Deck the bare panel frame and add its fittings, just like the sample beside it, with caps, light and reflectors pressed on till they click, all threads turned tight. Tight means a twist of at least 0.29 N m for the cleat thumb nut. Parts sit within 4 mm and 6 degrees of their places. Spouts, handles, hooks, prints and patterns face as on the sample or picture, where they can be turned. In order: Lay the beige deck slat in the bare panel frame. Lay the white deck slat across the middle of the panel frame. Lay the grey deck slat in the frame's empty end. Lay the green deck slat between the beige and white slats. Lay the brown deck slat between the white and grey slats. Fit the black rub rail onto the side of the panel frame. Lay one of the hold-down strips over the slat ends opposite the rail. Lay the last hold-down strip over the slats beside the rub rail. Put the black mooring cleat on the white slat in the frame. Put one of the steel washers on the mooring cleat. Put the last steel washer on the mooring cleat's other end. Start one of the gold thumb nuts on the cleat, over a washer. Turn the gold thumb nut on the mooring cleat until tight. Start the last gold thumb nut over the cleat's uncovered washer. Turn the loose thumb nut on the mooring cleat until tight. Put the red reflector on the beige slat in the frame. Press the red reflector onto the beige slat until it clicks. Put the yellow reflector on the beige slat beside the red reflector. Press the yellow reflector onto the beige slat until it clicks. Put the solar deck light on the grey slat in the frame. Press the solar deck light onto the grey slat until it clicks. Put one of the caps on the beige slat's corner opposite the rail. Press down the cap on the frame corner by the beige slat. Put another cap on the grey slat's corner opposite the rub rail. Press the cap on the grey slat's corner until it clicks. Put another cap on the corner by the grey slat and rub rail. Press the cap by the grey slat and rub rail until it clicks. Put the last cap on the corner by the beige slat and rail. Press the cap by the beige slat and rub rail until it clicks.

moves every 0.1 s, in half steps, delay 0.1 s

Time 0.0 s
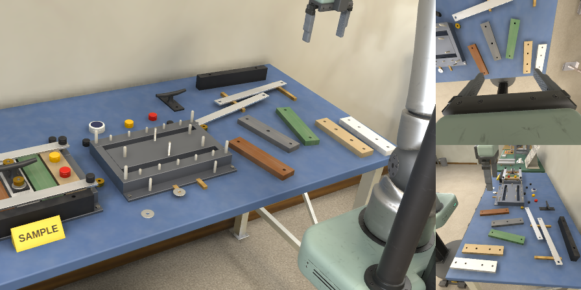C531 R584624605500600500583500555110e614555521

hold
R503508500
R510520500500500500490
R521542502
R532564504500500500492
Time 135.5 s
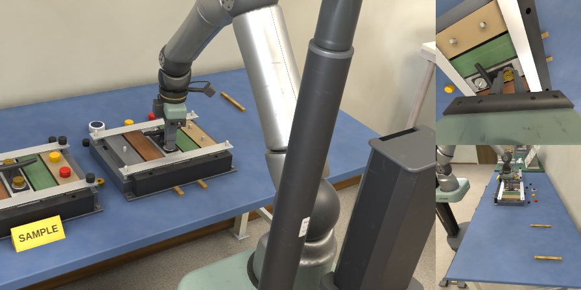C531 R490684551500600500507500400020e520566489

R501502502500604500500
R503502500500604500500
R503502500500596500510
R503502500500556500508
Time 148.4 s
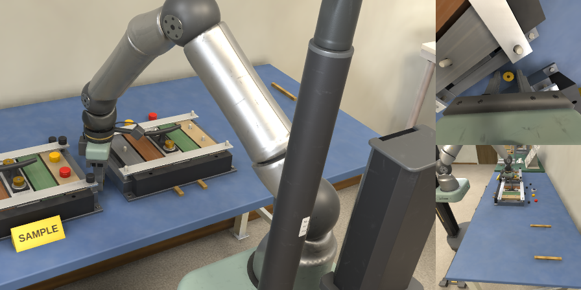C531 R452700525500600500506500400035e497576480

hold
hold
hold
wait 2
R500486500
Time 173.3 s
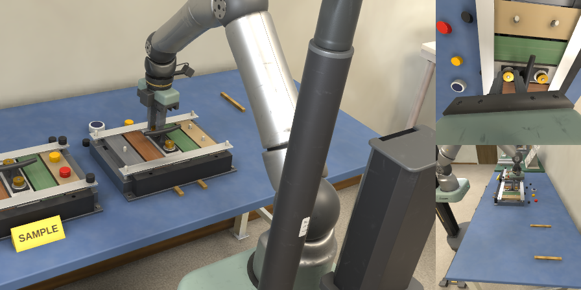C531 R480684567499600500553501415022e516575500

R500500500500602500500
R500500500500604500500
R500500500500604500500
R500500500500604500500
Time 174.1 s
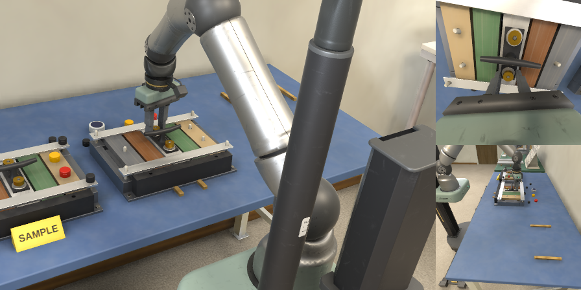C531 R480684567500600501430500429029e506577494

R500500500500418500500e530492518
R500500500500400500500
R500500500500396500500
R499500498500396500500
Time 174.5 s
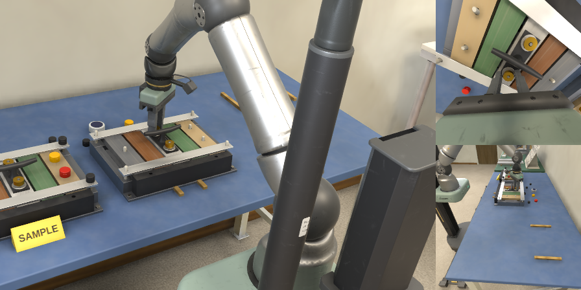C531 R480684567499600501483501401029e513576498

R500500500500396500500
R500500500500398500500
R500500500500398500500
R500500500500396500500
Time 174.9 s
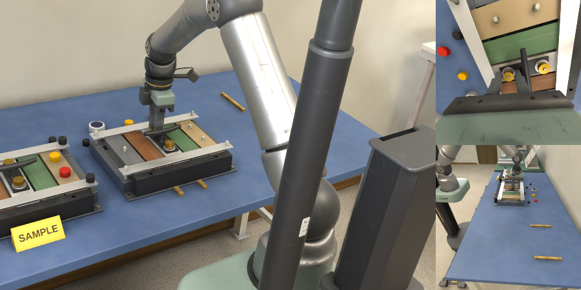C531 R480684566499600500558501419029e518575502

R500500500500396500500
R500500500500396500500
R502500499500396500500
R500502500499396498500
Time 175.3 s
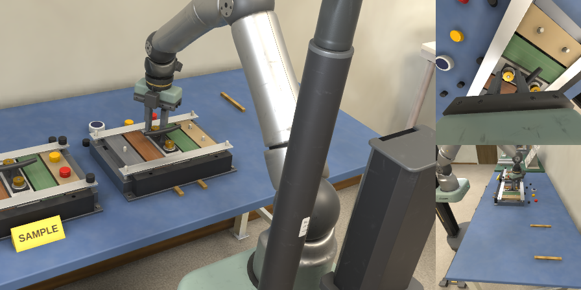C531 R480684567499600500599501484029e524575505

R500500500499398498500e529506524
R500500500500398500500
R503500500500396500500
R500502500500396500500
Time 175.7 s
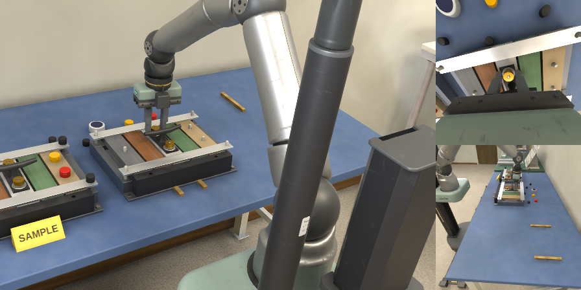C531 R480684566500600499581500559029e530576510

R500500500500396500500
R500500500500396500500
R500500500500398500500
R500500500500398500500
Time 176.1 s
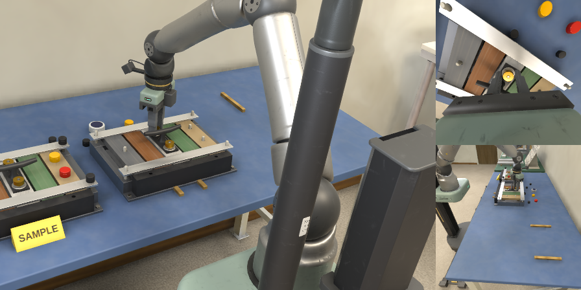C531 R480684567501600500515500599029e535578513

R500500500500396500500
R500500500500396500500
R500500500500396500500
R500500500500396500500e531518522
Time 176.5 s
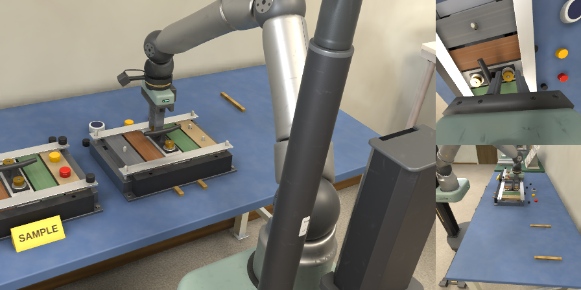C531 R480684567501600500440500580029e541580517

R500502500500396500500
R500500500500398500500
R497500500500398500500
R500500500500396500500
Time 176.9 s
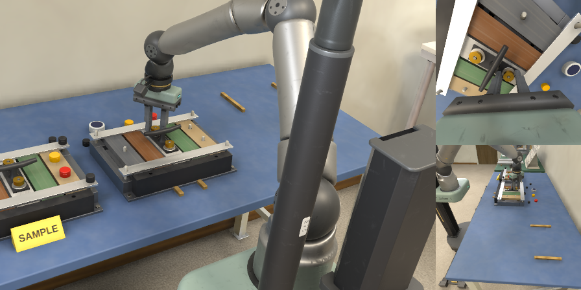C531 R480684566501600501401501514029e547584522

R501500502500402500500
R500500500500440500500
R500500500500480500500
R500500500
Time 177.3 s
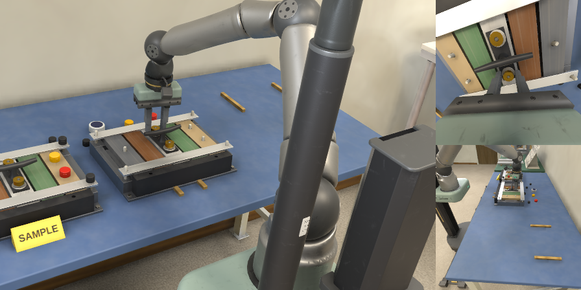C531 R480684567500600501409501458029e550587524

R500500500500500500480
hold
hold
hold
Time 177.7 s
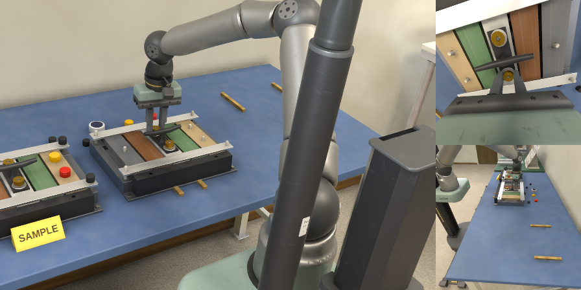C531 R480684567500600501409501458021e550587524

hold
hold
R500500500500544500500
R500500500500588500500
R500500500500604500500e478482483
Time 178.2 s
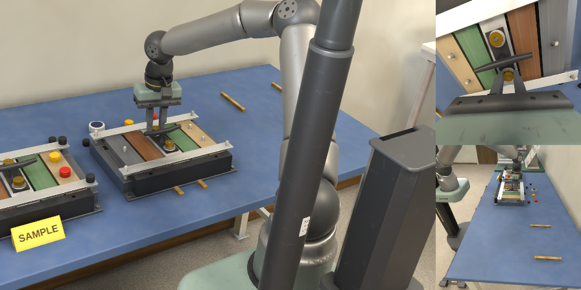C531 R480684567500600501402501480020e548585522

R500500500500604500500
R500500500500604500500
R500500500500604500500
R500500500500604500500
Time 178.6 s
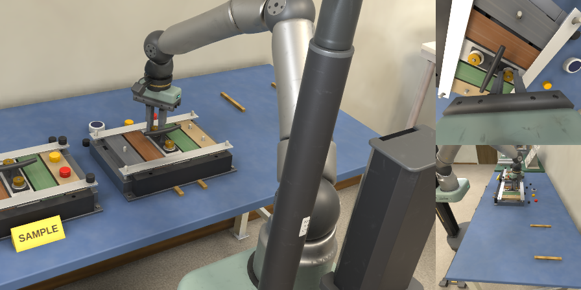C531 R480684567501600500417500556020e542581518

R500500500500604500500
R500500500500604500500
R500500500500602500500
R500500500500604500500
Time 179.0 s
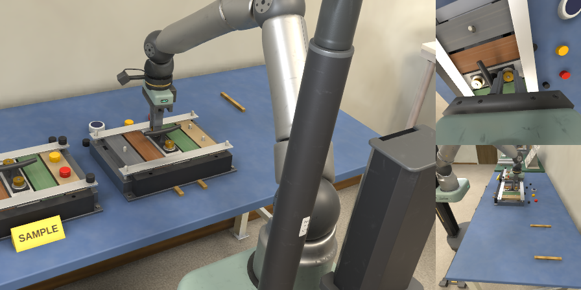C531 R480684567501600500481500598020e536578514

R500500500500604500500
R500500500499604498500
R500500500499604498500e479496488
R500500500500602500500
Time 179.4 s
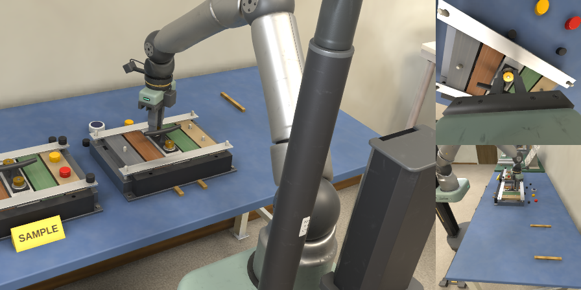C531 R480684567500600499557500582020e531577510

R500500500500602500500
R500500500500604500500
R500500500500604500500
R500500500500604500500
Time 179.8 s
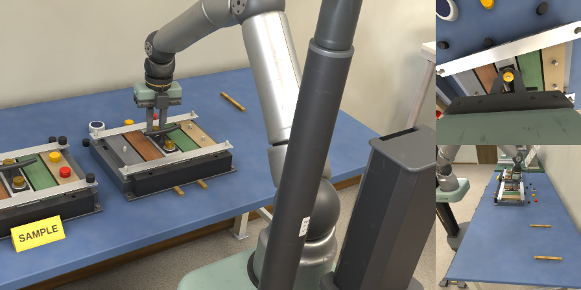C531 R480685567500600499598500518020e525575507

R500500500500604500500
R500500500500604500500
R500500500500604500500
R500502500500604500500
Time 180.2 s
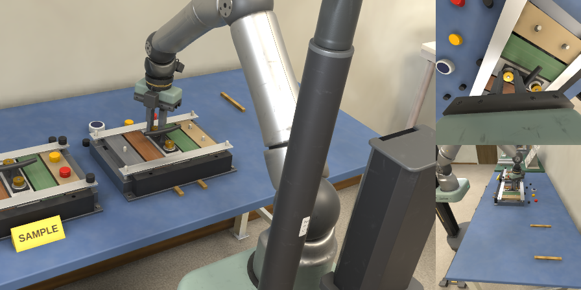C531 R480685567499600499582500442020e519575503

R500502500500604500500
R500502500500602500500
R500502500500602500500
R500502500500604500500e477504485
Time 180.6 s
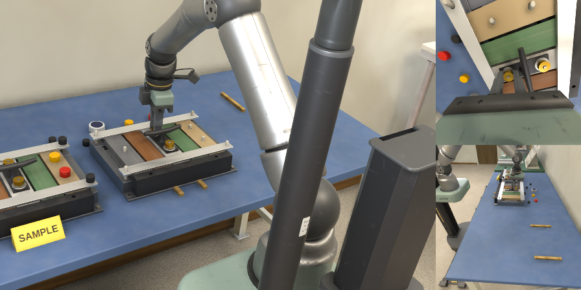C531 R480685567499600500517500401020e513575498

R500502500500604500500
R500502500500604500500
R500502500500596500510
R500502500500558500508
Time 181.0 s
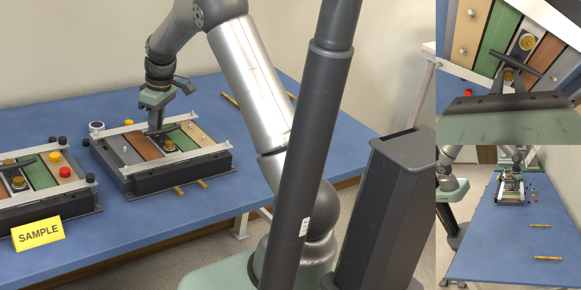C531 R480685567499600501442500419023e507577495

R500500500500510500500
R500498500500458500500
R500500500500416500500
R500500500500398500500
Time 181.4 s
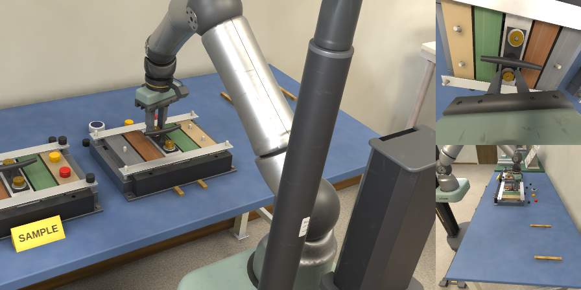C531 R480685566499600501447500415028e509576496

R500500500500396500500
R500500500500396500500
R500500500500394500500
R500498500500394500500
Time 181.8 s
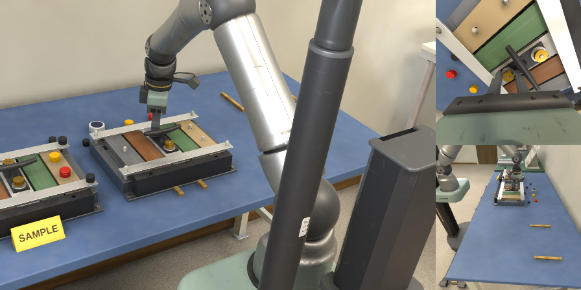C531 R480685566499600500523500403028e515575500

R500498500500394500500
R500500500500394500500e532500521
R500502500500394500500
R501500502500396500500
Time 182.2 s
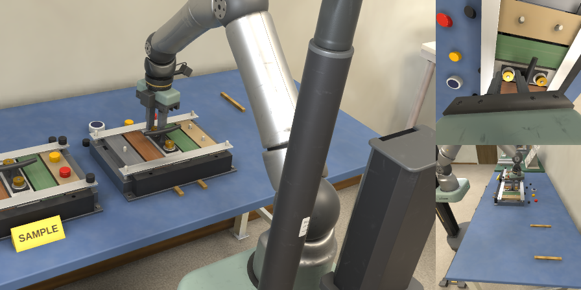C531 R480685566499600499587500450028e522575504

R500500500500396500500
R500500500500394500500
R500500500500394500500
R500500500500396500500
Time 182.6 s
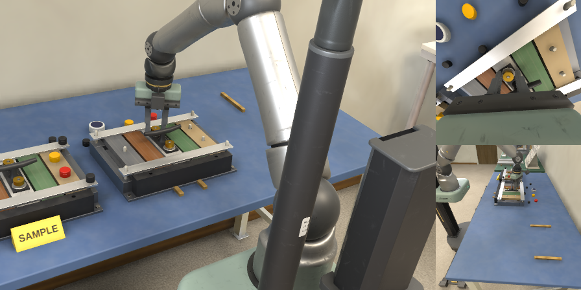C531 R480685567500600499596500528028e527576508

R500500500500396500500
R500502500500394500500
R500502500500394500500
R500500500500396500500e531510522
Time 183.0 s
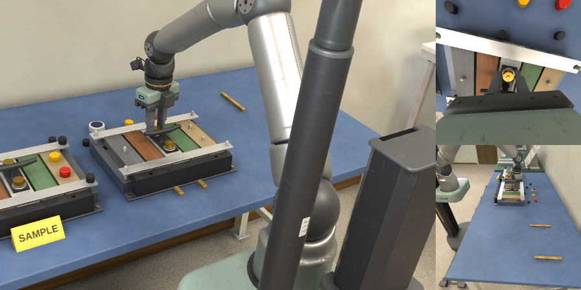C531 R480685567500600499546500589028e533577512

R500500500500396500500
R500500500500394500500
R499500498500394500500
R500500500500396500500
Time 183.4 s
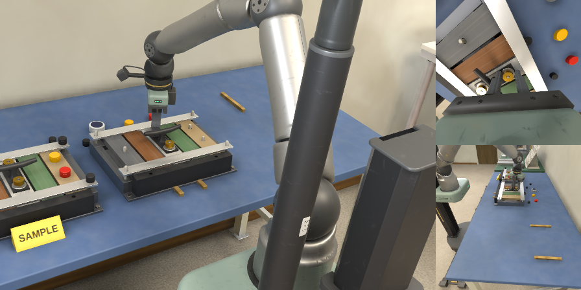C531 R480685567501600500468501595028e539580516

R500500500500402500500
R500500500500438500500
hold
R500502500500498500500
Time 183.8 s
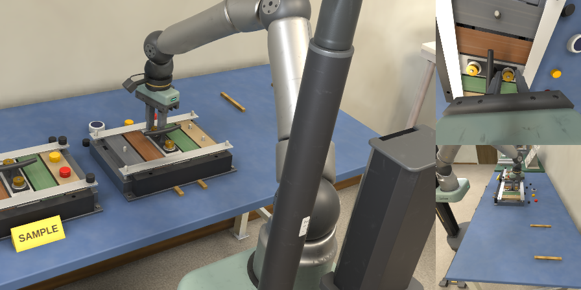C531 R480685567501600500422500563028e542581519

R500502500500500500481
R500500500
hold
hold
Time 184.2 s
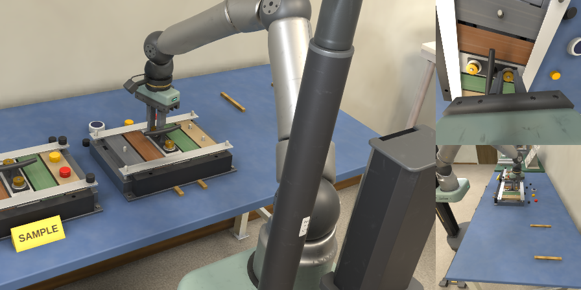C531 R480685567501600500422501562020e542581519

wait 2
R500500500500546500500
R500500500500590500500
R500500500500604500500
R500500500500606500500
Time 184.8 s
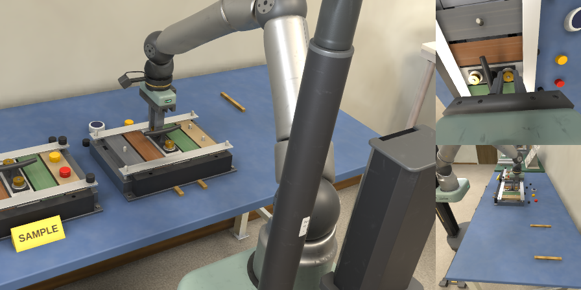C531 R480685567501600500465500594020e538579516

R500500500500606500500e477492485
R500500500500604500500
R500500500500604500500
R500500500500606500500
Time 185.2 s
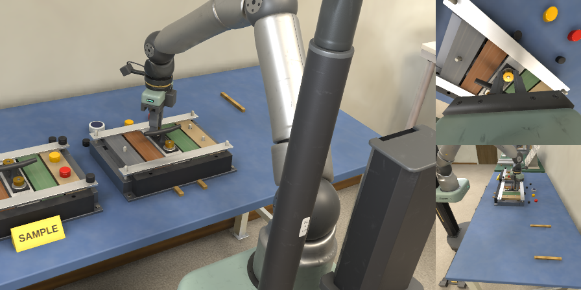C531 R480685567500600499543500590020e533577512

R500500500500606500500
R500500500500606500500
R500500500500606500500
R500500500500606500500
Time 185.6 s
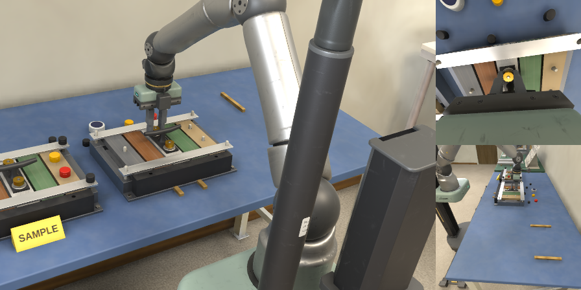C531 R480685566500600499595500531020e526576507

R500500500500604500500
R500500500500604500500
R500500500500606500500e481498487
R500500500500602500500
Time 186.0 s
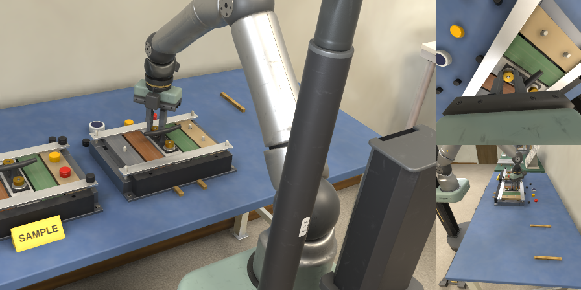C531 R480685566499600500588500453020e521575504

R500500500500576500500
R500500500500548500500
R500500500500538500500
R500500500500494500500
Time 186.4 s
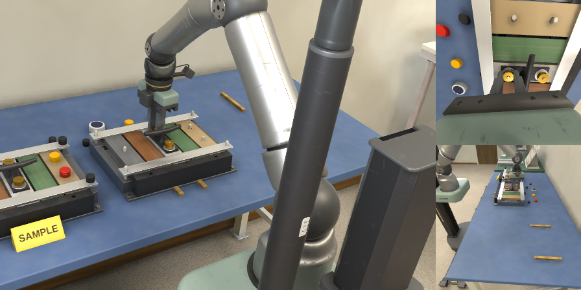C531 R480685567499600500560500420020e518575502

hold
hold
hold
hold
R500500500500510500500
